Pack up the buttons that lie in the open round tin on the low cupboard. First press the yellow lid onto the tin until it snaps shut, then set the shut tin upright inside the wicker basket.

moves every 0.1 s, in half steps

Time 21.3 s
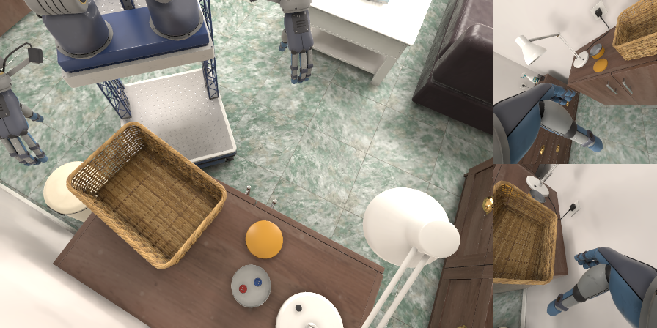C566 R394639321500600500528500404081t513490603i518589604m503590605r489590602e387535403 L529636371500600500472500596081t513510603i518411604m503411605r489410602e470536425

R499498502 L499498502
Lt500501500i500498500
Lt500507497i500492496m500495498r500498499
Lt500513493i500486492m500490494r500492496
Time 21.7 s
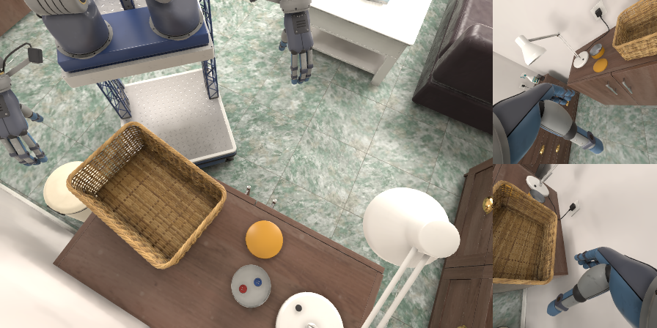C566 R394639321500600500528500404081t513490603i518589604m503590605r489590602e387535403 L529636371500600500472500596081t513514602i518408603m503408604r489409602e470536425

Lt499517489i500481487m500483488r500488493
Lt500514489i500485490r500483488
Li500491492m500491493
Li500496495m500494495r500492493
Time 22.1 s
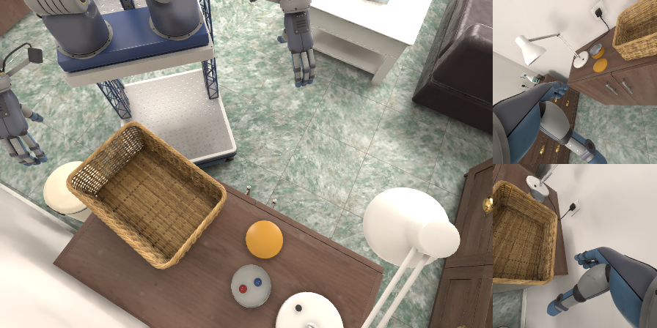C566 R394639321500600500528500404081t513490603i518589604m503590605r489590602e387535403 L529636371500600500472500596081t513530590i518391592m503392593r489391590e470536425

Lt500502497m500496497
Lt500501499
L495502485500496500500r500499499
L490510460500490500500
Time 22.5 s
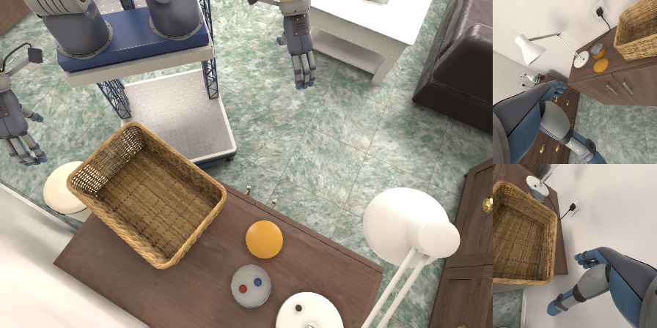C566 R394639321500600500528500404081t513490603i518589604m503590605r489590602e387535403 L528636369500600500470500595081t512531589i518390589m503389590r489389588e470536425

L486518432498484499500
L481524411497480501500
L478526401497476501500
L477528399498476499500
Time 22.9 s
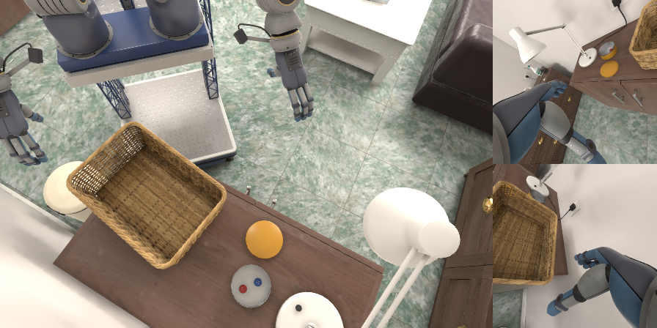C566 R394639321500600500528500404081t513490603i518589604m503590605r489590602e387535403 L525642349499600499455500589081t512531589i518390589m503389590r489389587e474539416

L477524405498478499500
L479520415498480499500
L484520421500480500500
L484520419499480502500e456530408
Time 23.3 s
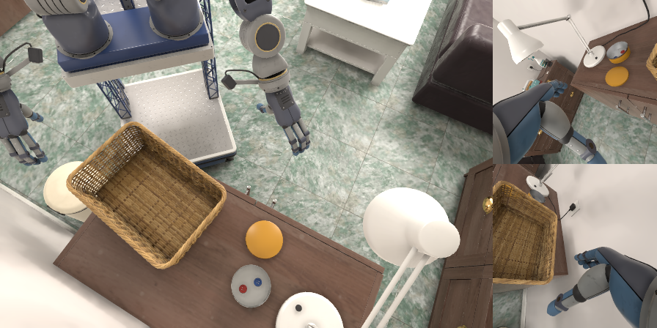C566 R394639321500600500528500404081t513490603i518589604m503590605r489590602e387535403 L521648330499600499442501581081t512531589i518390589m503389590r489389587e474544401

L481518416499482502500e441536404
L479522410498480499500
L476526403498478499500
L477526399497476501500
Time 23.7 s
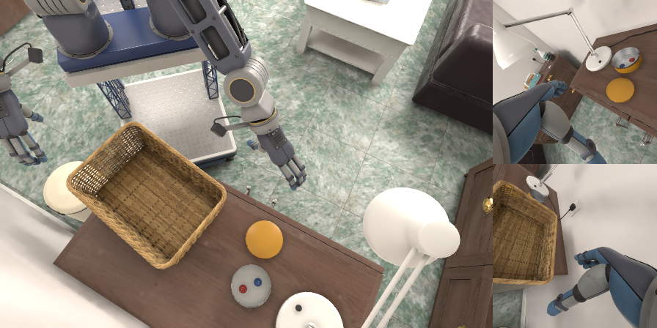C566 R394639321500600500528500404081t513490603i518589604m503590605r489590602e387535403 L517654309498600498430500571081t512531589i518390589m503389590r489389587e458555378

L476526396498476499500
L478526397498476499500
L478524397496474499500
L479524404496476499500
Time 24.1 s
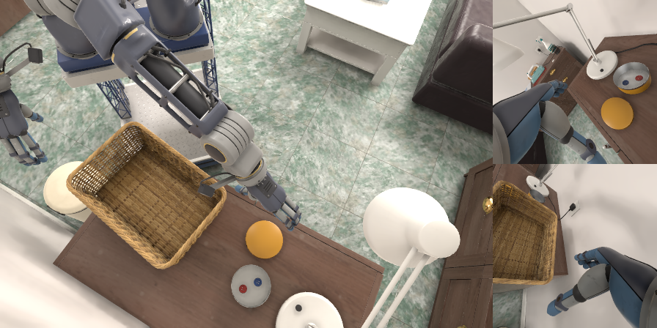C566 R394639321500600500528500404081t513490603i518589604m503590605r489590602e387535403 L512660286499600497418501557081t512531589i518390589m503389590r489389587e439580358

L480524413497480501500
L484520430497482501500
L490514449498486499500
L493506469
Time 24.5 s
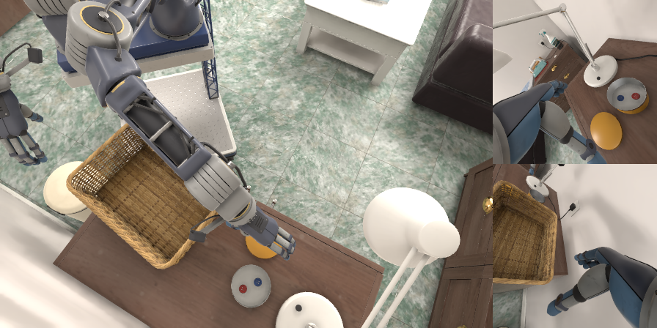C566 R394639321500600500528500404081t513490603i518589604m503590605r489590602e387535403 L509664272500600496412501547081t513531589i518390589m503389590r489389587e437600350

hold
L500498500
hold
hold
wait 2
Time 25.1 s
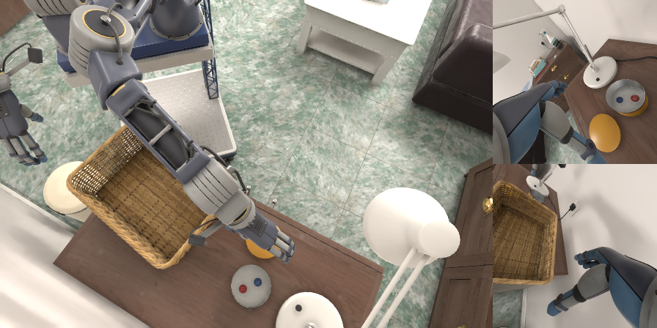C566 R394639321500600500528500404081t513490603i518589604m503590605r489590602e387535403 L509664271500600496412502547081t513531589i518390589m503389590r489389587e437601349

L500496504
hold
hold
hold
L501496503500498500500
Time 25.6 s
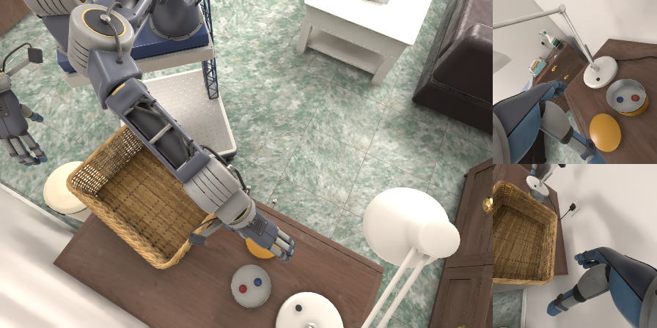C566 R394639321500600500528500404081t513490603i518589604m503590605r489590602e387535403 L509664271500600496412502547081t512531589i518390589m503389590r489389587e437601349

hold
L499498502
hold
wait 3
R499502502 L501502503
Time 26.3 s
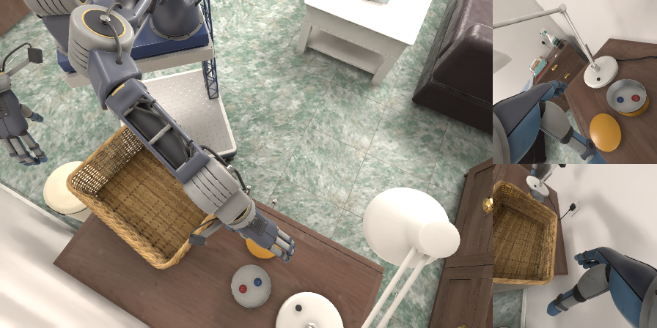C566 R394639321500600500528500404081t513490603i518589604m503590605r489590602e387535403 L509664271500600496411502546081t512531589i518390589m503389590r489389587e437601349

R499516502e501516498 L501514503e500518500
R499532504e500534500 L499532502e500536500
R501546503e500544496 L499546502e501546498
R501552503e500544489 L499550502e501548498
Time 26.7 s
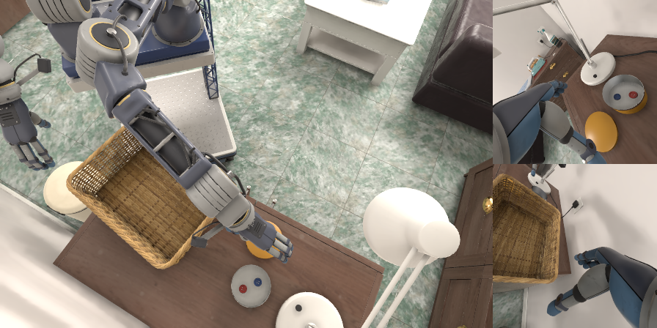C566 R394647321500600500528500404081t513490603i518589604m503590605r489590602e387541402 L509672271500600496411502546081t512531589i518390589m503389590r489389587e437608349

R499546502e500542494 L501544503e501546498
R499538502e500540500 L499538502e500542500
R499532502e500540504 L499532502e500538500
R499522502e500536511 L499522502e502532501
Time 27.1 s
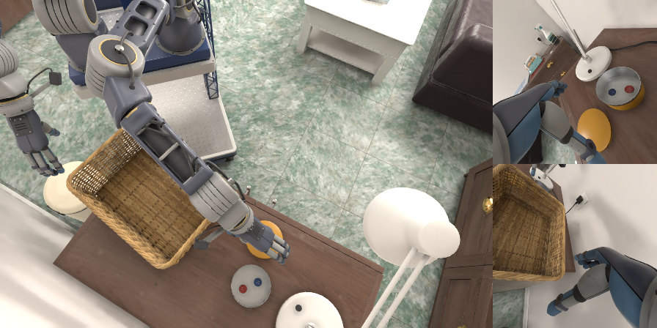C566 R394656322500600500528500404081t513490603i518589604m503590605r489590602e387550402 L509681271500600496411502546081t512531589i518390589m503389590r489389587e437617349

Le502516501
hold
hold
hold
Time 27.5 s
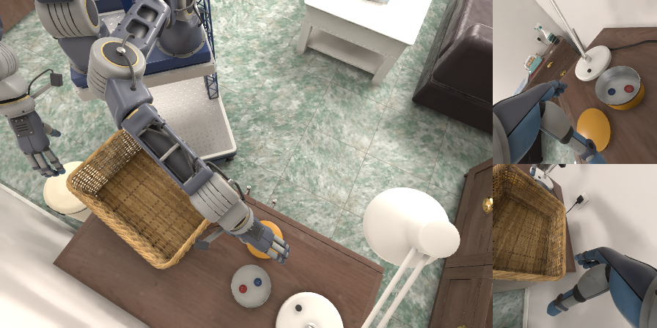C566 R394656321500600500528500404081t513490603i518589604m503590605r489590602e387552403 L509681271500600496411502546081t513531589i518390589m503389590r489389587e437619349

hold
L516516515t500496504i500505504m500505504r500505504
L530536527500502500500
L533550530t500496504i500504504m500505504r500505504
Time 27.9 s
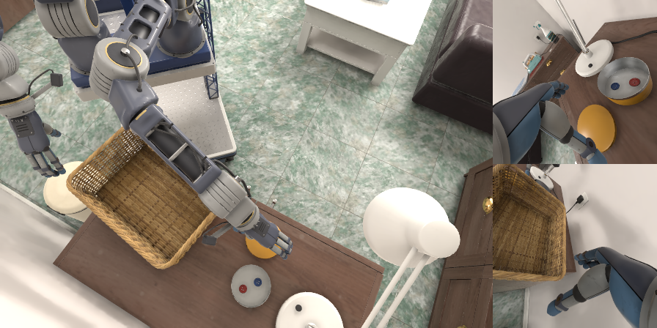C566 R394656321500600500528500404081t513490603i518589604m503590605r489590602e387552403 L514687275500600496412502547081t512528592i518394593m503393594r489393591e439619349

L527556525i500504503m500505504r500504504
L519550518t500498501i500504503r500504503
L513536511t500498501
L505518504t500497502i500502502
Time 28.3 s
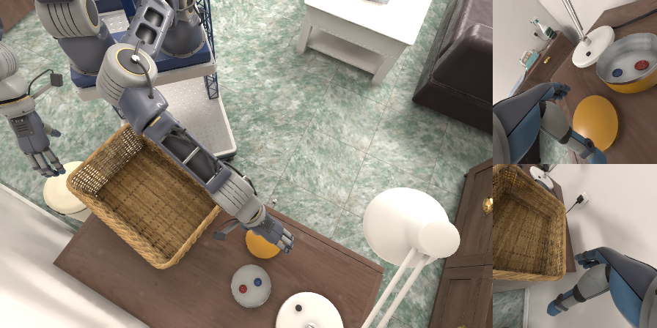C566 R394656321500600500528500404081t513490603i518589604m503590605r489590602e387552403 L517697278500600496412502547081t513525594i518398596m503398597r489397594e442621348

L501504503t500498501i500501500
Lt500492505i500506503m500504502
Lt500499501i500501501m500501500
Lt500493503i500504502m500502500
Lt500503498i500497499m500498500
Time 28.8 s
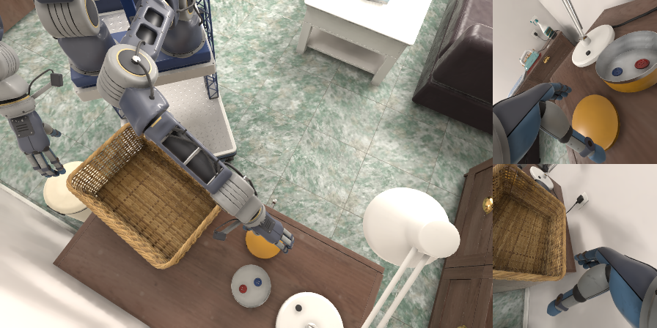C566 R394656321500600500528500404081t513490603i518589604m503590605r489590602e387552403 L517697278500600496412502547081t513520598i518401598m503400598r489397594e442622348

Lt500503498
hold
L497498501
hold
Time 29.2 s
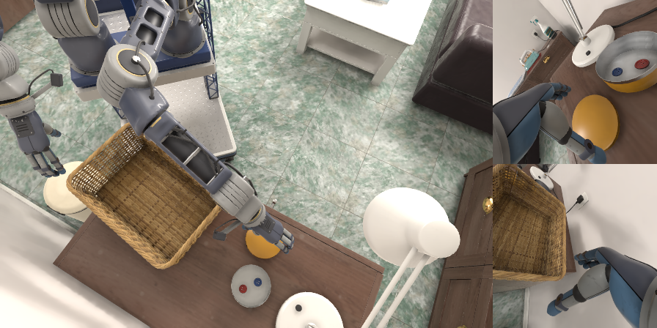C566 R394656321500600500528500404081t513490603i518589604m503590605r489590602e387552403 L517697278500600496412502547081t513523596i518399597m503398598r489397594e442622348

hold
hold
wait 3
L499512502
L499526502e502520494
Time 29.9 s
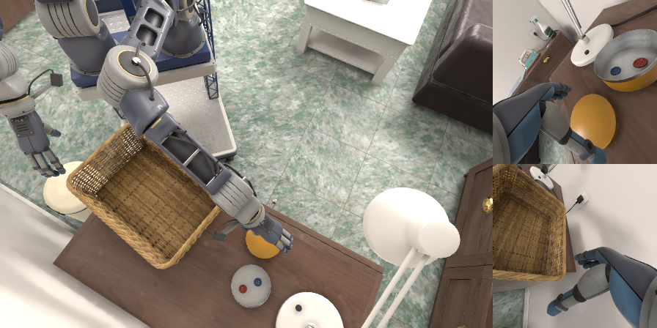C566 R394656321500600500528500404081t513490603i518589604m503590605r489590602e387552403 L517699278499600496412501547081t513523596i518399597m503398598r489397594e442622348

L501534503e502526494
L501534503e505526493
L499530502e506518496
L499522502e503516497
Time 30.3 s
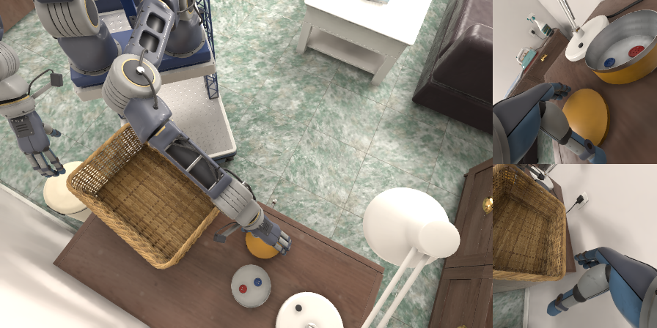C566 R394656321500600500528500404081t513490603i518589604m503590605r489590602e387552403 L517706278500600496412502547081t513523596i518399597m503398598r489397594e442627347

L499516502e501514498
L499510502e501510498
Le503504499
hold
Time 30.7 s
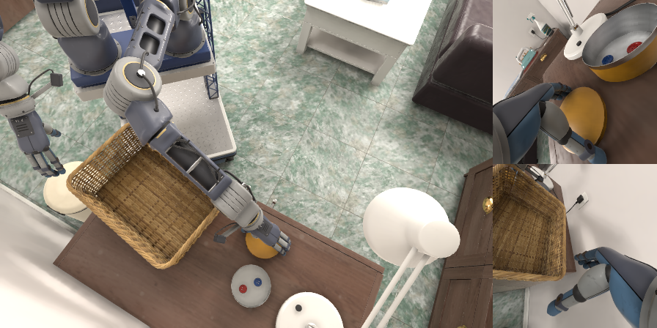C566 R394657322500600500528500404081t513490603i518589604m503590605r489590602e387552403 L517708278500600496412502547081t513523596i518399597m503398598r489397594e442629347

Lm500501500
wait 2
L499504502
L499506502t500497502i500507504m500505503r500504503
Lt500495503
Li500507504r500504503
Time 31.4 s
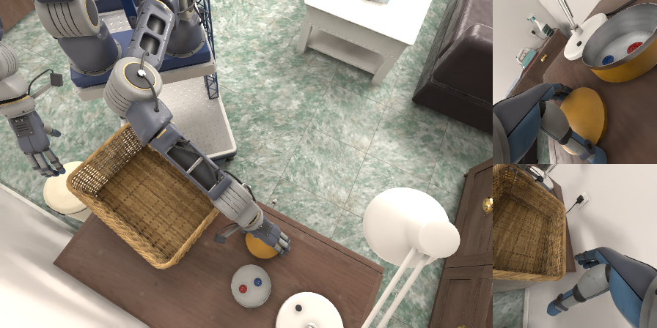C566 R394656321500600500528500404081t513490603i518589604m503590605r489590602e387552403 L517708277500600495412503547081t512523596i518403600m503399598r489400596e442629347

L499508504i500506503m501505503r500505503
Li500506503m501506503r500505503
Lt500498502i500502501r500505503
Lt500501499i500501500m500506503r500505503
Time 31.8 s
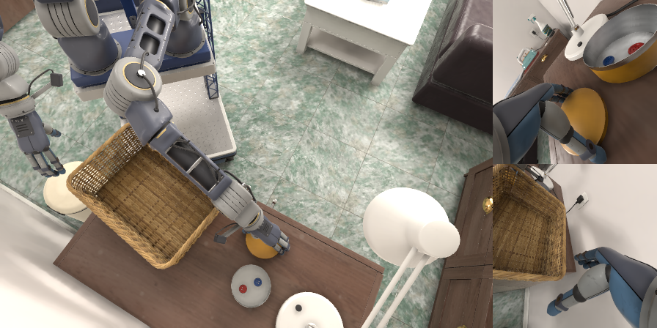C566 R394656321500600500528500404081t513490603i518589604m503590605r489590602e387552403 L517707277501600495412503547081t513521598i518405601m503400600r490405600e442629347

Lm500506503r500505502
Lt500500499m500507503r500506502
Lt500497502i500502501m501502501r500503501
Lt500494503i500503501m501503500
